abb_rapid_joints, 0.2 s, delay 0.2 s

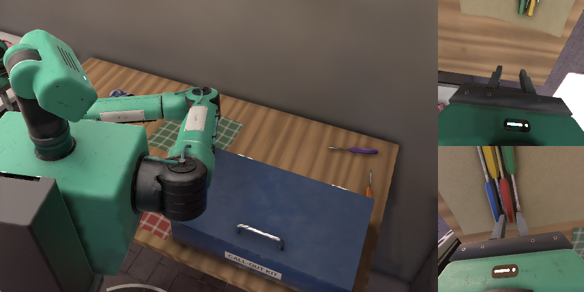R joints 78 -2 -95 100 -104 87 28, 402 149 35, 1 0 -100, 96 -27 1, 25. L joints 103 76 -101 111 93 -90 -70, 503 437 164, 0 0 -100, -96 27 0, 40. Torso joints 596. Base. Camera -495 -418 1041, 71 11 -69, 16 -99 1
T_ROB_R: MoveAbsJ [77.6,-1.7,-95.2,100.4,-103.9,87.5,28.3], vmax, fine, tool0;
T_ROB_R: g_MoveTo 24.7;
T_ROB_L: MoveAbsJ [102.6,75.7,-101.3,111.4,93.2,-89.7,-70.3], vmax, fine, tool0;
T_ROB_L: g_MoveTo 39.7;
Set_torso [595.9];
Set_base [0.0,0.0,0.0];

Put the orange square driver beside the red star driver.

T_ROB_R: MoveAbsJ [82.0,0.2,-90.4,103.6,-98.7,91.4,28.9], vmax, fine, tool0;
T_ROB_R: g_MoveTo 27.7;
T_ROB_L: MoveAbsJ [102.6,75.7,-101.3,111.4,93.2,-89.7,-70.2], vmax, fine, tool0;
Set_base [0.1,0.0,0.0];
